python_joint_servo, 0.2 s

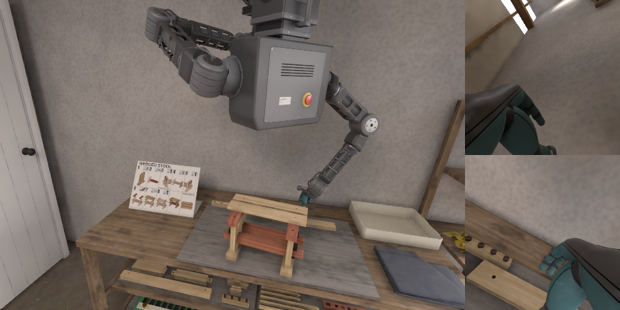R joints -38 52 -50 98 -52 -60 152, 84 -358 150, 13 8 -99, 69 -72 3, 69, tips 14 5 125, 24 90 126, 6 89 125, -10 40 66. L joints 120 14 -95 110 -33 -27 84, 391 -264 987, 69 -72 0, 64 61 -47, 22, tips 16 -21 124, 15 -72 125, 7 -43 74, -10 -40 66. Torso joints 726. Base. Camera -629 605 842, 78 -53 -34, -55 -83 4
right.servo_j([-0.670, 0.903, -0.865, 1.707, -0.909, -1.045, 2.653])
right.gripper.move(0.069)
right.move_thumb(0.014, 0.005, 0.125)
right.move_index(0.024, 0.090, 0.126)
right.move_middle(0.006, 0.089, 0.125)
right.move_ring(-0.010, 0.040, 0.066)
left.servo_j([2.097, 0.244, -1.657, 1.921, -0.581, -0.471, 1.461])
left.gripper.move(0.022)
left.move_thumb(0.016, -0.021, 0.124)
left.move_index(0.015, -0.072, 0.125)
left.move_middle(0.007, -0.043, 0.074)
left.move_ring(-0.010, -0.040, 0.066)
torso.move(0.726)
base.move(0.000, 0.000, 0.000)

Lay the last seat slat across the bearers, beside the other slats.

right.servo_j([-0.615, 0.876, -0.858, 1.546, -0.932, -0.916, 2.718])
right.gripper.move(0.070)
right.move_thumb(0.015, 0.005, 0.124)
